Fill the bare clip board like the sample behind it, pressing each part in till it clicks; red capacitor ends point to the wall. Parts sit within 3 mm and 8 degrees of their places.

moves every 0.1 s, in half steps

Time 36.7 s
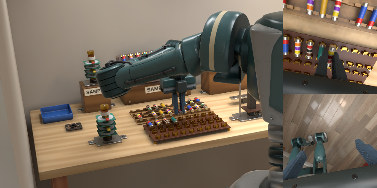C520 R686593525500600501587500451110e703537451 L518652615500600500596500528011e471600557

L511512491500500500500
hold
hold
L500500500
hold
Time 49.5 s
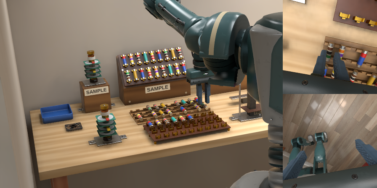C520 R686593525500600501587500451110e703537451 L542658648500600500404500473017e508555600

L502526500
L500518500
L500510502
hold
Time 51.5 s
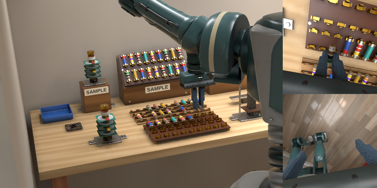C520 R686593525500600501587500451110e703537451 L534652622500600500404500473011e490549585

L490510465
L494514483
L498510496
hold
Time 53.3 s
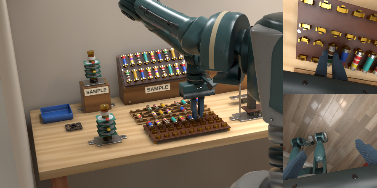C520 R686593524500600501587500451110e703537451 L533659619500600500404500473011e490553586

L500496498
hold
hold
L500496500500502500500
hold
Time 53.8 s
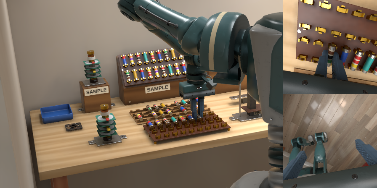C520 R686593525500600501587500451110e703537451 L533659619500600500404500473011e489553586

L500500500500500500500
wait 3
L500500500500500500510
L500500500500500500506
hold
hold
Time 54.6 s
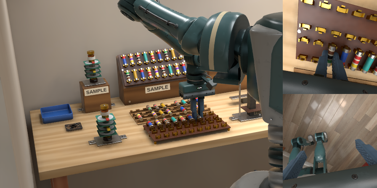C520 R686593525500600501587500451110e703537451 L533659619500600500404500473015e489553586

L500498500
L500482498
L500464498
L493462507
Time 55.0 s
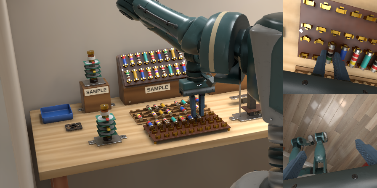C520 R686593525500600501587500451110e703537451 L533657619500600500404500473017e488551584

L484474520
L465486540
L449492561
L437496576
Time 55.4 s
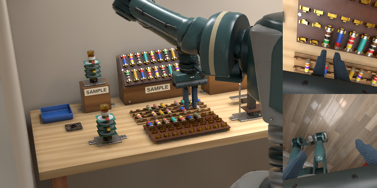C520 R686593525500600501587500451110e703537451 L526651627500600500404500473017e485552582

L433498583
L430500585500500500500
L435500579
L444504568
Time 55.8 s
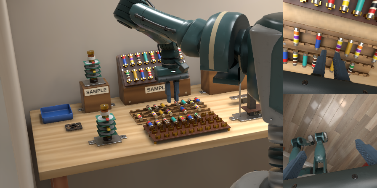C520 R686593525500600501587500451110e703537451 L512651645500600499404500473017e486558585

L458506554502500500500
L474514535
L486520519
L493516507
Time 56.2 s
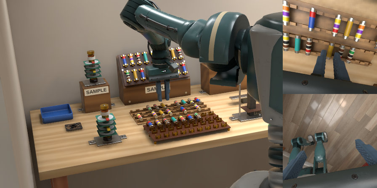C520 R686593525500600501587500451110e703537451 L505654653500600500404500473017e490561590

L498508502
hold
hold
L500510502
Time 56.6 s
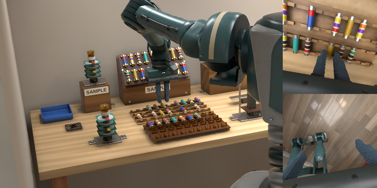C520 R686593525500600501587500451110e703537451 L505655653500600500404500473017e491561590

L500522502
L500528500
L502524500
L500516500
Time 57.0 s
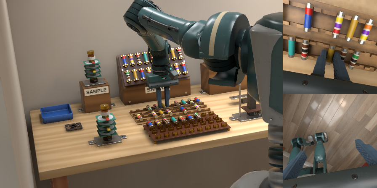C520 R686593525500600501587500451110e703537451 L505661653500600500404500473017e492563592

L500510500500500500483
hold
hold
hold
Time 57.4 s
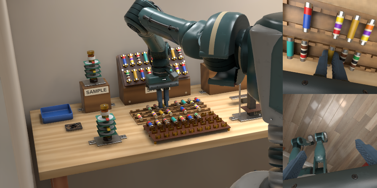C520 R686593525500600501587500451110e703537451 L505661653500600500404500473011e493563592

L500496500
L500480500
L502464498
L511460489
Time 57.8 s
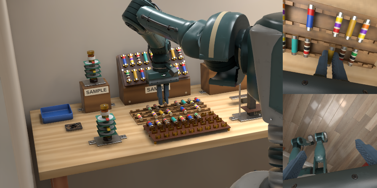C520 R686593525500600501587500451110e703537451 L506656653500600500404500473011e491562591

L523466474e486476482
L545476455
L567484437
L581492424
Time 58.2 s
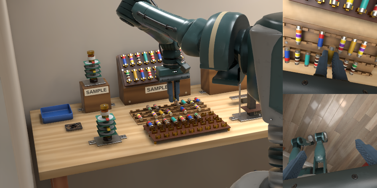C520 R686593525500600501587500451110e703537451 L517651642500600501404500473011e488557586

L585498421
L585500421
L579500424
L563502438e527472511
